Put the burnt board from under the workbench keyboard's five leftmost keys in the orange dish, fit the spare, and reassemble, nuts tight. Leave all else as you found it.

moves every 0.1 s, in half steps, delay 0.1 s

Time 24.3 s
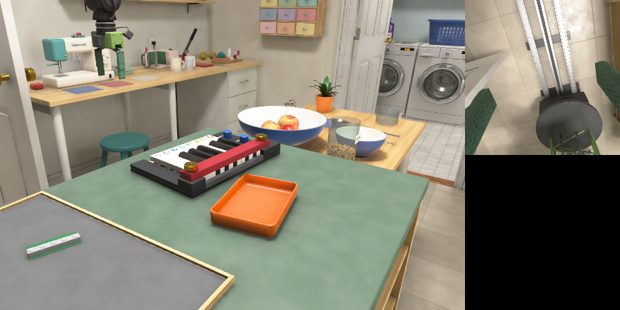C522 R396556562500600500581500441104e342422488

hold
R500494500
R500482500e500482500
R500470500e502468502
R500468500e502464502
R500478500e500476502
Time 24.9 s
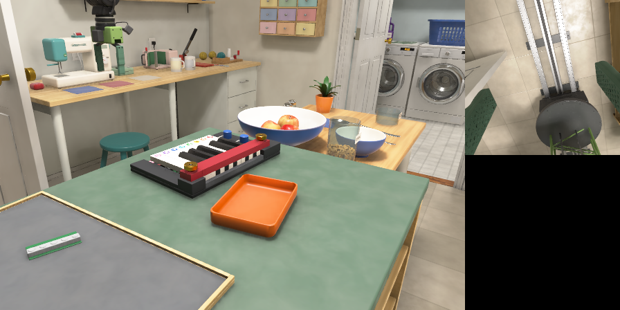C522 R396551562500600500581500441104e342418487

hold
hold
hold
hold
hold
B500500499
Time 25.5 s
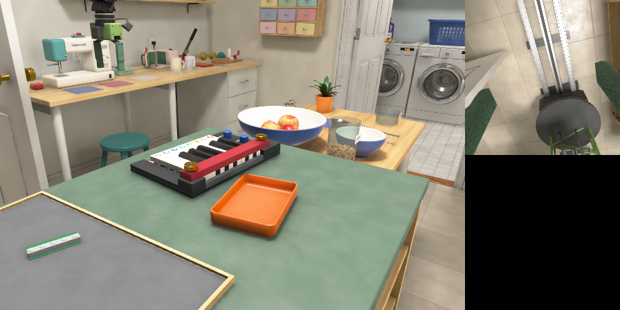C522 R396550562500600500581500441104e342415488

B500500493
B500500484
B500500474
B500500465
B500500457
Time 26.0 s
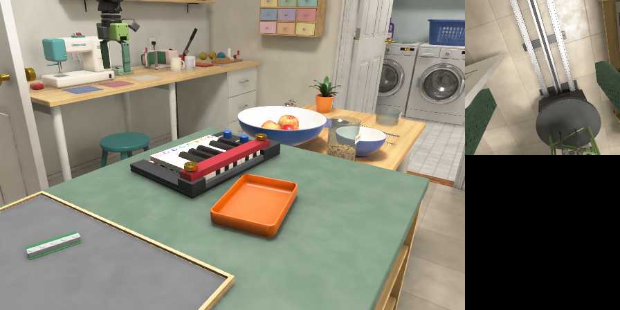C522 R405550555500600500577500437104e346415485

B500500449
B500500441
B500500435
B500500431
B500500427
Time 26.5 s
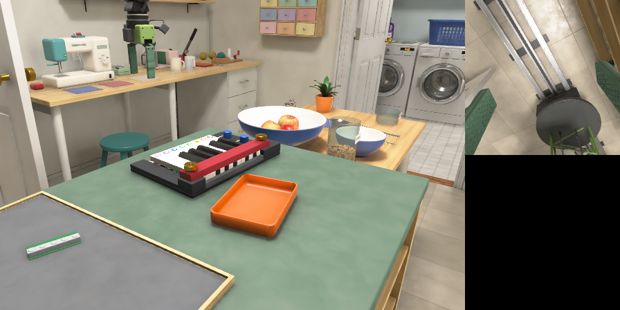C522 R434550525500600500562500421104e361415470

B500500423
B500500420
B500500420
B500500421
B500500422
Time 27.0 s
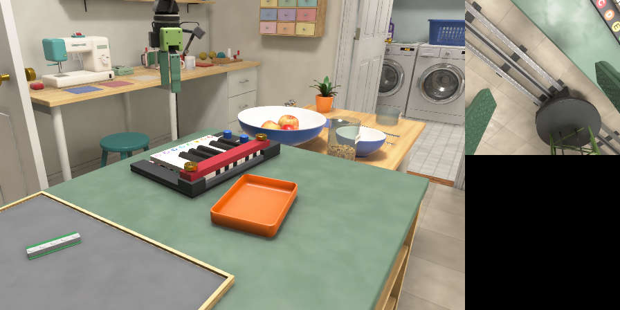C522 R462550475500600500536500407104e376415445

B500500424
B500500428
B500500433
B500500439
B500500446
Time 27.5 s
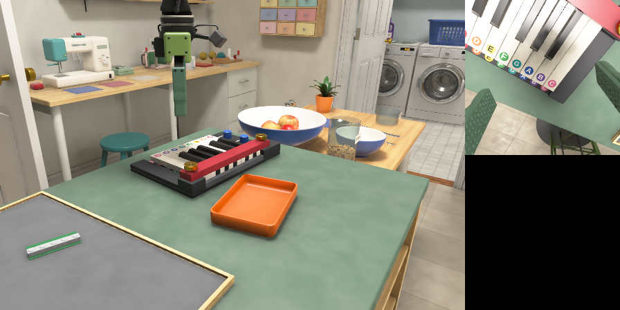C522 R475550423500600500509500400104e383415417

B500500453
B500500461
B500500470
B500500479
B500500488
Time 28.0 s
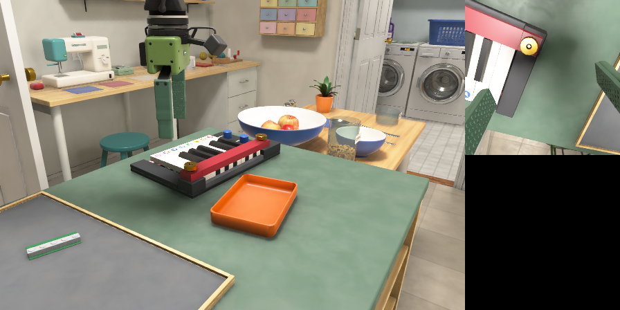C522 R475550394500600500494500400104e384415400

hold
hold
hold
hold
R508494510500508500500
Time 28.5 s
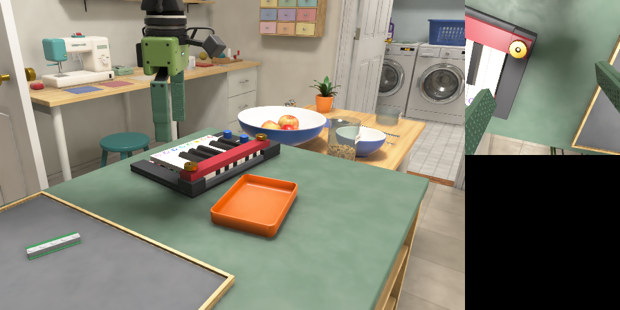C522 R475550391500600500492500400104e383415398

R520488522500518500491
R532488536500540500500
R538492544500560500484
R543494548500570500500
R543496548500572500492
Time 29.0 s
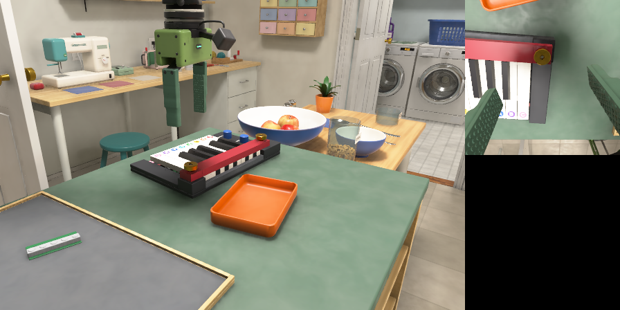C522 R482547400500600500458500409087e387417402

R543500550500572500500
R545500550500572500492
R545500550500572498500
R543504550500572498492
R543506550500572500500
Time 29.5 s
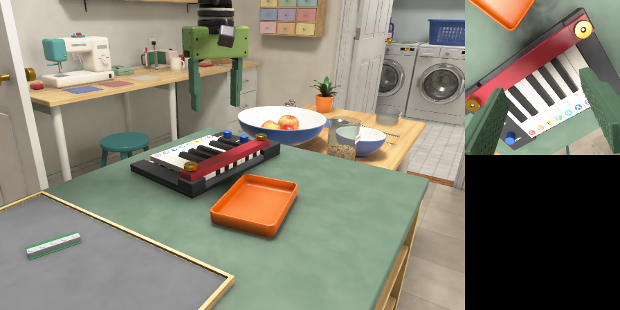C522 R494547414500600500409500457070e395422409

R545508550500572500500
R545512548500572498492
R543516548500572498500
R540520546502572500492
R543526548502574500500
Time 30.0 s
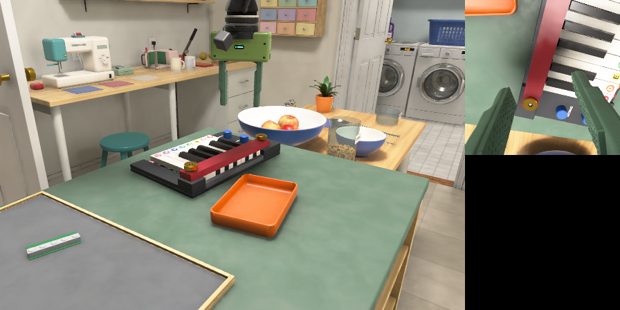C522 R506550427500600500403500525054e404430416

R540532546500576498492
R538540542500576498500
R532544536500570500494
R524548530500560500500
R516546522500544500500
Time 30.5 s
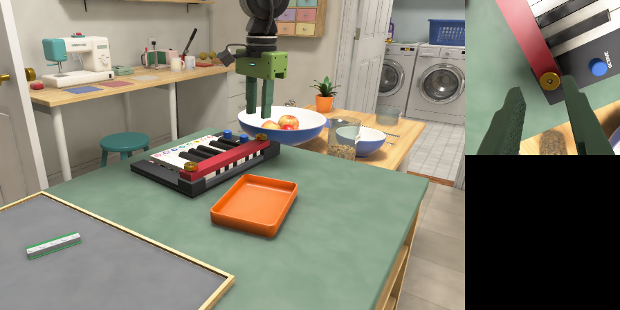C522 R516560438499600500441500581036e415440422

R510542512500522500500
R506532506500506498500
R502514502
R500502500500500500500
hold
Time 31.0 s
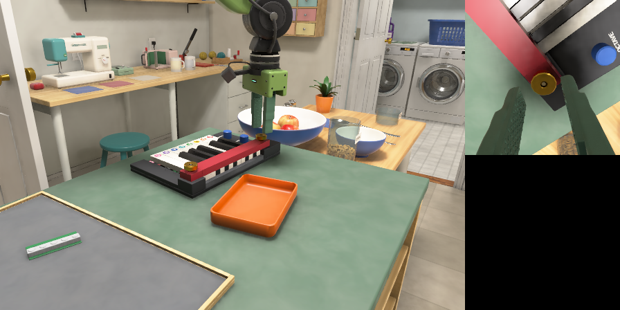C522 R518568441500600500454500589036e420445425

hold
R498502502
R498510502
R498524502
R500534500
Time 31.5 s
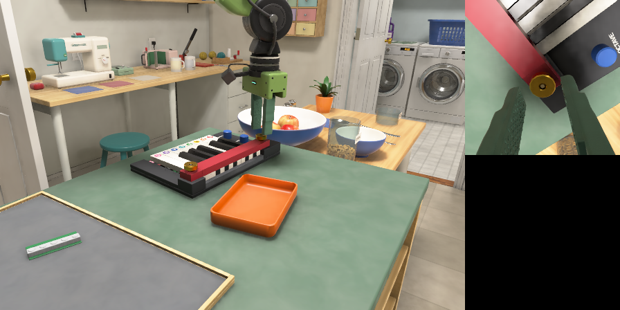C522 R517570441500600500454500589036e420445425

R500526500
R500510500
hold
hold
R500500500500498500479
hold
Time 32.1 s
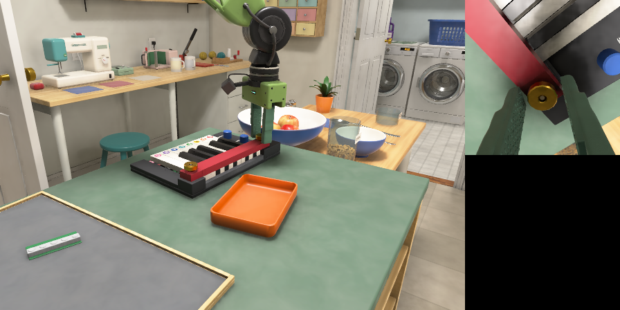C522 R517574441500600500454500589036e422447425

hold
hold
hold
hold
R500500500500496500500
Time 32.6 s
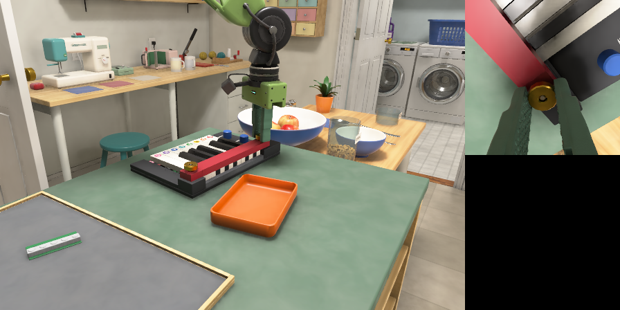C522 R517574441500600500454500589024e422447425

R500500500500468500500
R500500500500436500500
R500500500500422500500
R500500500502420500500
R500500500502420500500
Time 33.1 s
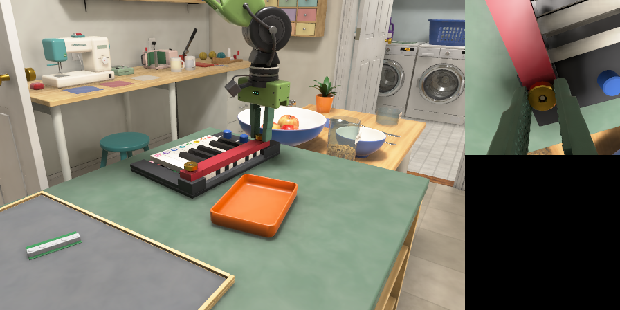C522 R517574441500600500423500564024e422447425

R500500500500420500500
R500500500500420500500
R500500500500420500500
R500500500500420500500
R500500500500420500500
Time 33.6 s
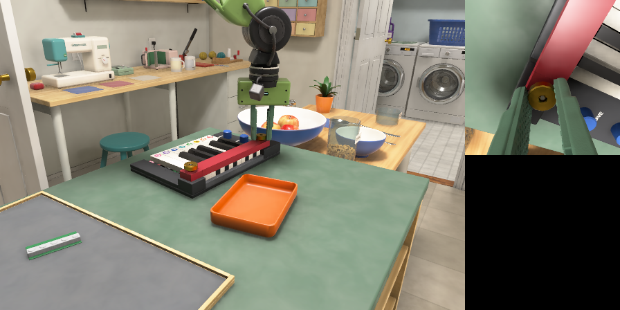C522 R518574441500600500400500492024e422447425

R500500500500420500500
R500500500500420500500
R500500500500420500500
R500500500500420500500
R500500500500420500500
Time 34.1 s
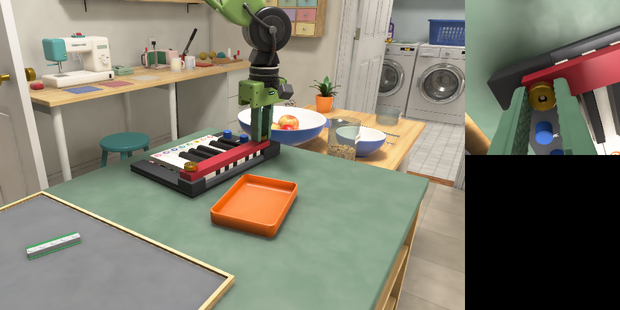C522 R518574441500600500433500425024e422447425

R500500500500420500500
R500500500500420500500
R500500500500420500500
R500500500500420500500
R500500500500420500500
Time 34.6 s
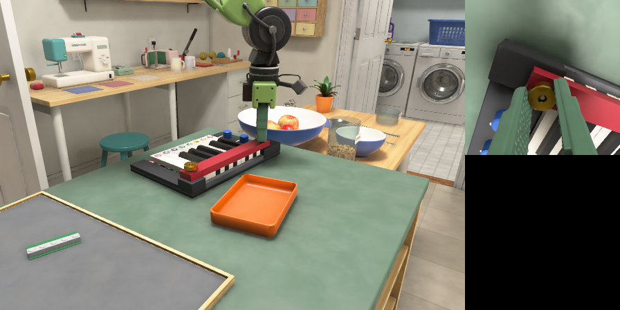C522 R518574441500600500504500400024e422447425

R500500500500420500500
R500500500500420500500
R500500500500422500500
R500500500500422500500
R500500500500420500500
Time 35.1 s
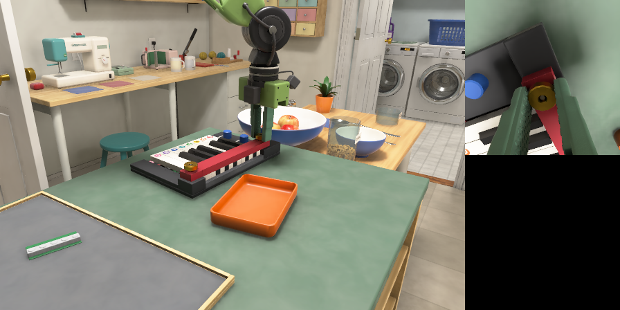C522 R518574441500600500572500430024e422447425

R500500500500420500500
R500500500500420500500
R500500500500420500500
R500500500500420500500
R500500500500420500500
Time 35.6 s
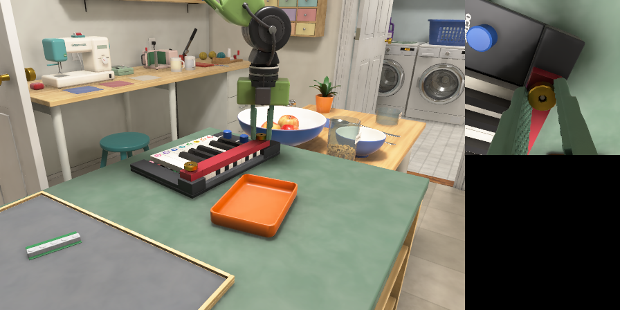C522 R518574441500600500600500499024e422447425

R500500500500420500500
R500500500500420500500
R500500500500420500500
R500500500500420500500
R500500500500420500500
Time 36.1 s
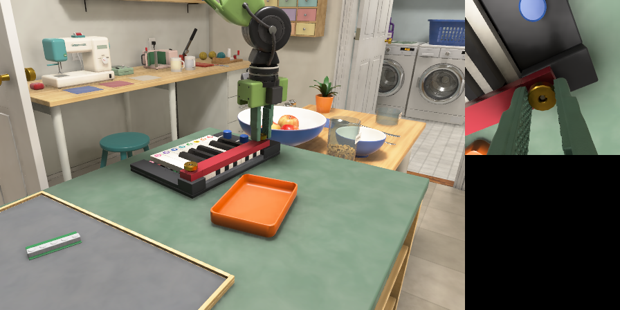C522 R517574441500600500572500569024e422447425

R500500500500420500500
R500500500500420500500
R500500500500430500500
R500500500500462500500
hold
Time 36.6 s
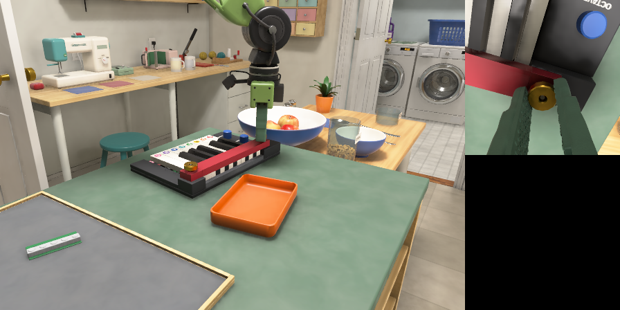C522 R517574441500600500507500600024e422447425

R500500500500498500500
hold
hold
R500500500500500500510
R500500500500500500509
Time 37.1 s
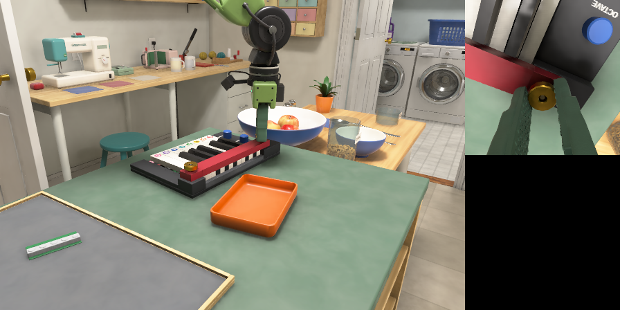C522 R517574441500600500502500600024e422447425

hold
hold
R500500500500512500500
R500500500500542500500
R500500500500570500500
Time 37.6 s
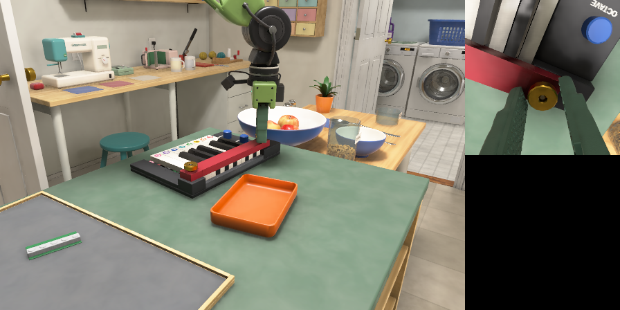C522 R517574441500600500506500600033e422447425

R500500500500580500500
R500500500500580500500
R500500500500582500500
R500500500500582500500
R500500500500582500500
